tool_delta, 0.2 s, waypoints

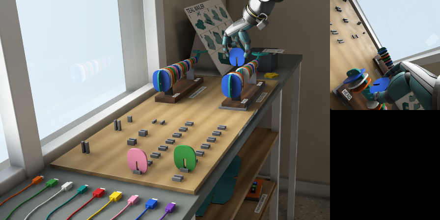R 194 280 1240, 10 97 24, -90 -1 44, 27, tips 13 13 104, 13 65 106, 5 38 52. Base. Camera 457, -2 34 94, 100 6 0

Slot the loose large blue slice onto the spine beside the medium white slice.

R456502520499500500485t501519497i502481497m500500501 B500500500
